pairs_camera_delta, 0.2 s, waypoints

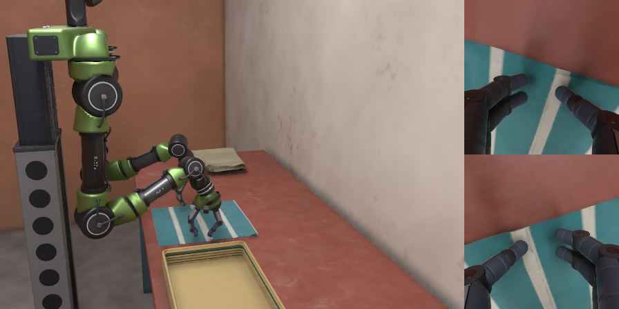R -100 265 1640, -16 95 28, -98 -13 -11, 31, tips 0 -25 145, 12 23 146, -12 23 146. L -173 187 1909, -14 97 20, 90 4 43, 31, tips 0 25 146, 12 -24 147, -12 -24 147. Base. Camera 1539, 0 -96 -28

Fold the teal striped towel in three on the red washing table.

R: position x=-5 y=-13 z=-5 rotation rx=+0.1 ry=+0.8 rz=-2.9 grip=-1 thumb thumb_x=+0 thumb_y=+0 thumb_z=+0 index index_x=+0 index_y=+0 index_z=+0 middle middle_x=+0 middle_y=+0 middle_z=+0 | L: position x=-5 y=-13 z=-4 rotation rx=+1.2 ry=+0.7 rz=-2.5 grip=-1 thumb thumb_x=+0 thumb_y=+0 thumb_z=+0 index index_x=+0 index_y=+0 index_z=+0 middle middle_x=+0 middle_y=+0 middle_z=+0 | base forward=+0 left=+0 turn_left=+0.0
